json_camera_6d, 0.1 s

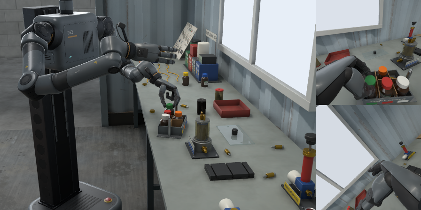R 11 -215 1502, 45 -8 89, 88 22 -42, 96, tips 17 -13 122, 29 106 123, 6 107 125, -18 107 121. L 57 -3 1804, 5 97 -22, -100 4 -4, 25, tips 17 -24 123, 25 -66 125, 6 -65 124, -13 -42 57. Base. Camera 692, 0 -94 -33
{"right": {"position": [0.011, -0.215, 1.502], "rotation": [0.161, -0.973, -0.167, 0.880, 0.218, -0.422], "gripper": 0.096, "thumb": [0.017, -0.013, 0.122], "index": [0.029, 0.106, 0.123], "middle": [0.006, 0.107, 0.125], "ring": [-0.018, 0.107, 0.121]}, "left": {"position": [0.057, -0.003, 1.804], "rotation": [0.026, -0.219, -0.975, -0.999, 0.040, -0.036], "gripper": 0.025, "thumb": [0.017, -0.024, 0.123], "index": [0.025, -0.066, 0.125], "middle": [0.006, -0.065, 0.124], "ring": [-0.013, -0.042, 0.057]}, "base": [0.000, 0.000, 0.000]}

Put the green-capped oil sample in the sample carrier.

{"right": {"position": [0.011, -0.215, 1.502], "rotation": [0.161, -0.973, -0.167, 0.880, 0.218, -0.422], "gripper": 0.096, "thumb": [0.017, -0.013, 0.122], "index": [0.029, 0.106, 0.124], "middle": [0.006, 0.107, 0.125], "ring": [-0.018, 0.107, 0.121]}, "left": {"position": [0.056, 0.008, 1.809], "rotation": [0.027, -0.219, -0.975, -0.999, 0.040, -0.036], "gripper": 0.010, "thumb": [0.020, -0.050, 0.116], "index": [0.024, -0.051, 0.121], "middle": [0.006, -0.053, 0.119], "ring": [-0.013, -0.041, 0.057]}, "base": [0.000, 0.000, 0.000]}
